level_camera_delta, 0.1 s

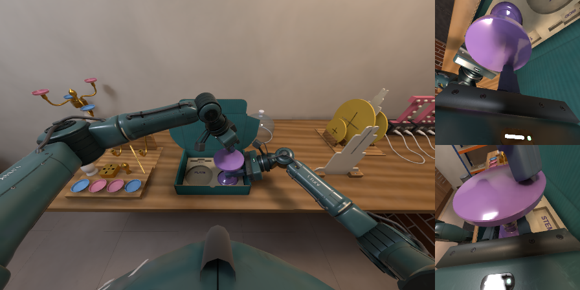R 42 449 360, -93 37 4, 4 0 100, 32. L 51 364 393, 37 90 22, -50 0 87, 0. Base. Head 0 41. Camera 518, 0 66 75, 100 0 0

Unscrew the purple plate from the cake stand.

R500500500500500500468 L479502497500500500501 B500500500
